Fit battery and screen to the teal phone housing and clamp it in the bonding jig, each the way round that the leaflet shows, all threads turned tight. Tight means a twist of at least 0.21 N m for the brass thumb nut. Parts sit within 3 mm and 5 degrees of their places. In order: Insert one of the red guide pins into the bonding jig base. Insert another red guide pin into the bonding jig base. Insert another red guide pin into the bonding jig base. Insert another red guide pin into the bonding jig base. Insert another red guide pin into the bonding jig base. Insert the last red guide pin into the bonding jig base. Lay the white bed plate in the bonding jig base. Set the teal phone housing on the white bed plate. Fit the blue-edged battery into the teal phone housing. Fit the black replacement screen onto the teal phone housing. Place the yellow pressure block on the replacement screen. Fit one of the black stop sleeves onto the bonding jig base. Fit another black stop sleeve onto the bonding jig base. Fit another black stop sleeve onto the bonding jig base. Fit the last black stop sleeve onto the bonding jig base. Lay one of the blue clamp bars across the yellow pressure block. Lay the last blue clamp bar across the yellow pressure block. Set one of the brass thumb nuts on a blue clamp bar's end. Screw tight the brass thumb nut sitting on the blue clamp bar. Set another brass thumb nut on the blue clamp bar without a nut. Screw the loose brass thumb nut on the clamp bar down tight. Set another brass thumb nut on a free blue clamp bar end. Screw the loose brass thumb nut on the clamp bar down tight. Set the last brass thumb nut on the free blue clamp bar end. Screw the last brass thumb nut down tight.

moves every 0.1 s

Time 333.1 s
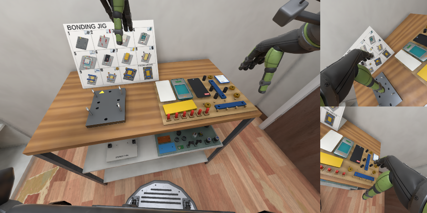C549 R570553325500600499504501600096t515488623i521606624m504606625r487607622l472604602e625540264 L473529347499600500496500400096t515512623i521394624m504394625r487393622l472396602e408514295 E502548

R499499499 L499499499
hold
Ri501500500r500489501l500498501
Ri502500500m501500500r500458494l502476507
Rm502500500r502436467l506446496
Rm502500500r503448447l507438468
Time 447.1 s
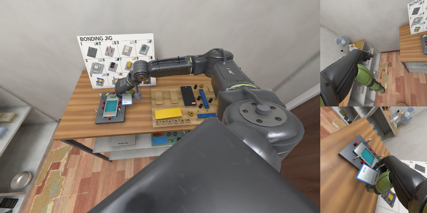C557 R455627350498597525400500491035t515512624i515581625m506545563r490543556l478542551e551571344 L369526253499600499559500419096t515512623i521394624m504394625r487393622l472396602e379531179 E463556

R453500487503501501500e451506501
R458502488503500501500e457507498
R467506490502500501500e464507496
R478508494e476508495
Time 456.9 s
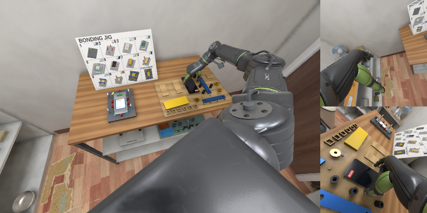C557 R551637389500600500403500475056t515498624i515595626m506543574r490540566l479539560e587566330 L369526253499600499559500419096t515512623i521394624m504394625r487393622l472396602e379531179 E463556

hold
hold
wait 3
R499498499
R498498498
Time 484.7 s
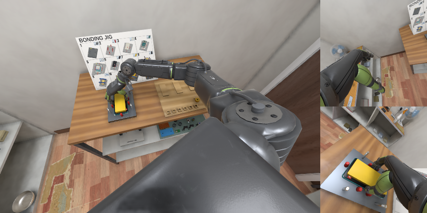C556 R442635349500600502403501475062t516507624i524584625m506584625r490540559l478540554e537580341 L369526253500600499559500419096t515512623i521394624m504394625r487393622l472396602e379531179 E463556

R502496500l501499503
R503488500r500500503
R503484500l500500502
R503489500r500500502l500500502
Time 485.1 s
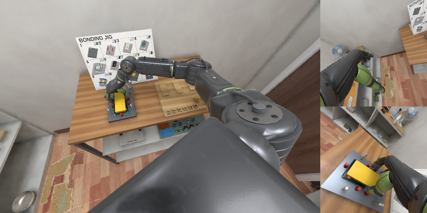C557 R442632349500600502403500475062t516508624i524584625m506584625r490540563l479539557e538579342 L369526253500600499559500419096t515512623i521394624m504394625r487393622l472396602e379531179 E463556

Rr500500502
Rl500500502
hold
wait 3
R502499499
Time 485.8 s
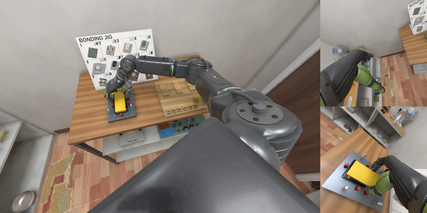C556 R443630349500600502403501475062t516508624i524584625m506584625r490540566l478539559e538579342 L369526253500600500559500419096t515512623i521394624m504394625r487393622l472396602e379531179 E463556

hold
hold
hold
R512496502500501500500t499509500i500491500m500492500
R525494504500502500500t499512500i500488500m500488500e523492503
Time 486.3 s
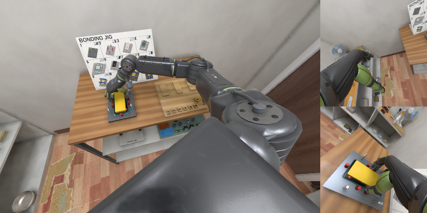C557 R445630349500600502403501475059t515509624i524583625m506583625r490540566l478539559e540578342 L369526253500600500559500419096t515512623i521394624m504394625r487393622l472396602e380531179 E463556

R539494507500505500500t500512500i500488500m500488500e537492501
R548496508500508500500t500511500i500493500m500490500e546494497
R553498508500509500500t500504500i500495500m500495500e550492494
R554498509500509500500t500503500i500496500m500496500
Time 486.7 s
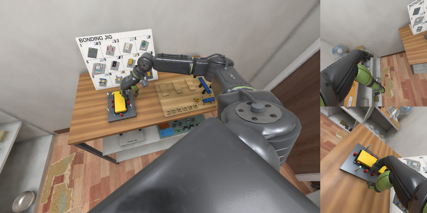C557 R463628353500600502401501485032t515523625i524571625m506569625r490540566l478539559e559574341 L369526253500600500559500419096t515512623i521394624m504394625r487393622l472396602e379531179 E463556

R554498509499509500500t500499500i500499500m500499500
R554499509499509500500t501508498i500497499m500496499r500500499l501500499
R554499509499509499500t500503500i500499500m500499500r500500501l501500500
R554499509500509499500t500508499i500496500m500496499r500500499
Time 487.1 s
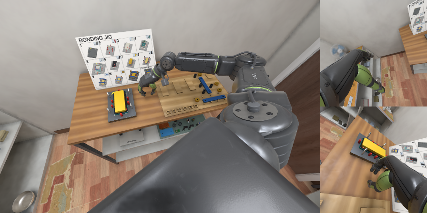C557 R486628357501600501400501499025t516527624i524567625m506566625r490540565l479539559e580568334 L369526253500600499559500419096t515512623i521394624m504394625r487393622l472396602e379531179 E463556

R554499509500510500500t501512497i499493499m500494498r500500497l500500498
R554499508500510500500t500498500i500501500m500502500r500500501l500500501
R554498508500509500500m500504501r500500501l500500501
R554499509500509500500
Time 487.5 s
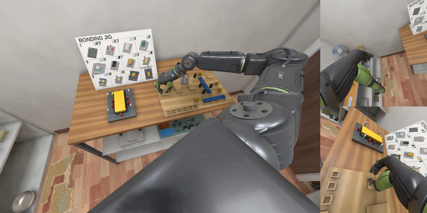C556 R510627360501600502401501513022t516529623i523566625m506566624r490540566l479539559e596558324 L369526253499600499559500419096t515512623i521394624m504394625r487393622l472396602e379531179 E463556

R554499509499509500500
R553499509499509500500
R553499509500509500500
R554499508500509499500
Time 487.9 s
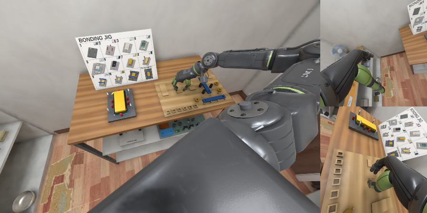C556 R533627364501600501404500527027t515526624i524568625m506568625r490540566l479539560e605547314 L369526253499600499559500419096t515512623i521394624m504394625r487393622l472396602e379531179 E463556

R554499508500510499500e513483478
R553499509500510500500
R551500509499509500500
R548503508499508500500
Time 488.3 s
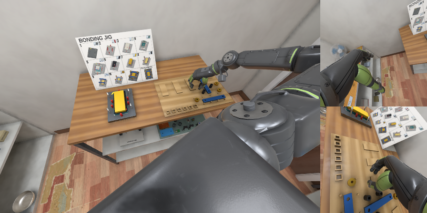C556 R556627368501600500409501541027t515526624i524568625m506568625r490540566l479539560e610541305 L369526253499600500559500419096t515512623i521394624m504394625r487393622l472396602e379531179 E463556

R540505506500506500500
R531507505500504500500
R518510503
R508511501500501499500
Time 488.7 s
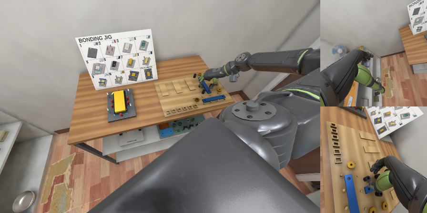C556 R570630370501600500412501547027t515526624i524568625m506568625r490540566l479539560e611541303 L369526253499600500559500419096t515512623i521394624m504394625r487393622l472396602e379531179 E463556

R502507500
hold
hold
hold
hold
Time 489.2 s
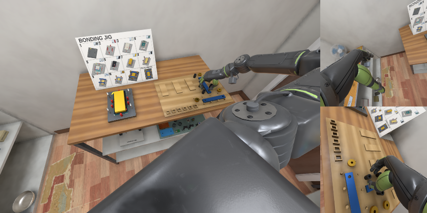C556 R571632370502600500412501547027t515526624i524568625m506568625r490540566l479539560e610542304 L369526253499600499559500419096t515512623i521394624m504394625r487393622l472396602e379531179 E463556

hold
R498499499
hold
hold
hold
